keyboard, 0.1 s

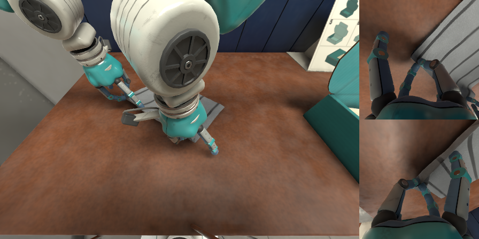R 17 247 153, 14 97 18, 60 -23 77, 0, tips 0 -6 124, 76 0 122, 0 5 122, -75 0 122. L -171 247 288, 13 98 17, 59 -21 78, 0, tips 0 5 123, 76 0 122, 0 -7 123, -75 0 122. Base. Head 0 52. Camera 286, 0 79 62, 100 0 0

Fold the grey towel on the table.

R> a6 f4 s7 L> a6 f5 s7
